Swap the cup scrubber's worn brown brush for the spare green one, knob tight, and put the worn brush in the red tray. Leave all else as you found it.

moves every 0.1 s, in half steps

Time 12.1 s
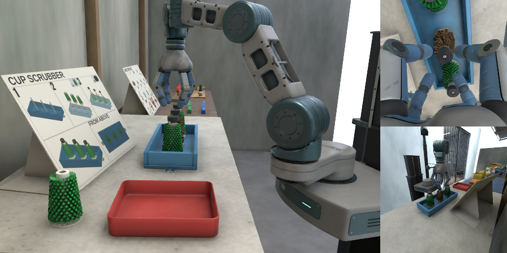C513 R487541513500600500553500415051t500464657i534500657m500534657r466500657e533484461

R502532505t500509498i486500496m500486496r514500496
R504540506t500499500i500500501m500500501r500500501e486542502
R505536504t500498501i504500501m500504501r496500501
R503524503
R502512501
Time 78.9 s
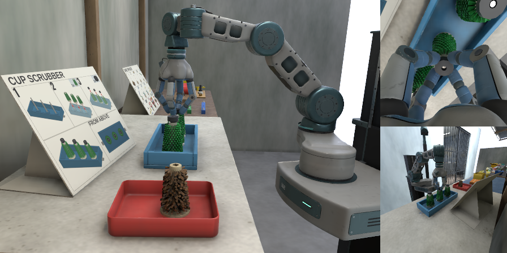C513 R487548514500600499597500477025t500479656i522500656m500522657r479500657e553492503

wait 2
Rt500508496i488500494m500486493r514500493
Rt500499500i499500500m500499500r499500500
Rt500498500i502500500m500502500r498500500
R500504500501494498500t500496500i504500500m500504500r496500500
R500504500501476498500t500496500i504500500m500504500r497500500
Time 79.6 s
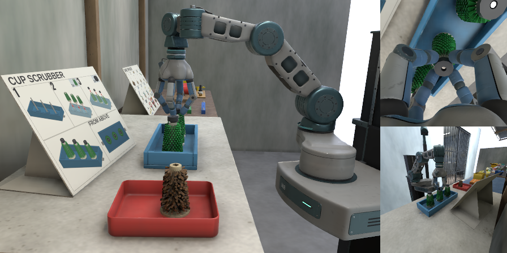C513 R487548514501600500598499480032t500475657i525500657m500525657r475500657e552492503

R500502500500452500500m500503500
R500498500499424502500t500498500i502500500m500502500r497500500
R500498500499402502500t500498500i502500500m500502500r497500500
R500500500500392500500
R501500503500390500500t500498500
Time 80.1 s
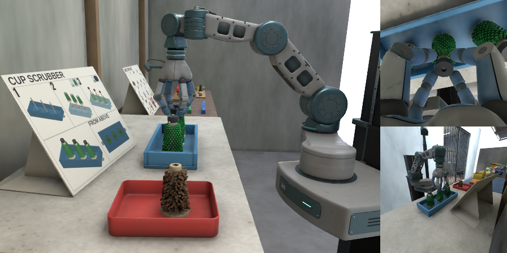C513 R487548514501600500588499548038t500472657i529500657m500529657r472500657e556492504

R499498502499390502500t500499500r499500500
R500498500499390502500t500499500
R501498498500390500500t500500501e512510517
R500498500498392499500
R500496504500392500500e499522513
